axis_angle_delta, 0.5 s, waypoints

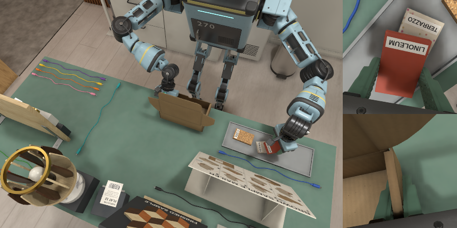R 564 -116 887, 60 0 -80, 1 -100 0, 9. L 565 446 911, 1 0 -100, -85 -52 -1, 55. Base. Camera 1051 191 1913, -41 -22 -88, -38 92 -6

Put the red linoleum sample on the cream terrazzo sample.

right position: 0.0 0.0 -0.2; rotation: -0.26 -0.97 0.05 0.6; gripper: 0.8
left position: 0.2 -3.1 -1.9; rotation: 0.01 0.00 -1.00 10.2; gripper: 7.4
